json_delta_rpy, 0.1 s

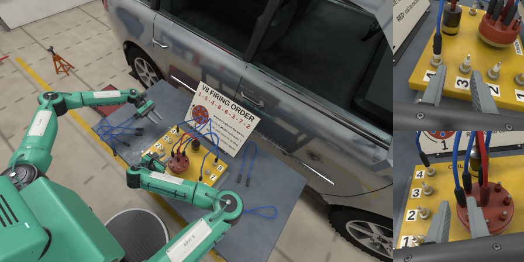R 509 34 194, 81 9 -58, 11 -99 0, 22. L 656 254 143, 6 -92 -39, -100 -7 0, 32. Base. Camera 305 -279 1023, 43 30 -85, 64 -76 6

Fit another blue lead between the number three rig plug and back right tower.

{"left": {"position": {"x": -13.5, "y": 10.2, "z": 2.3}, "rotation": {"roll": 3.6, "pitch": 0.7, "yaw": 5.3}}}
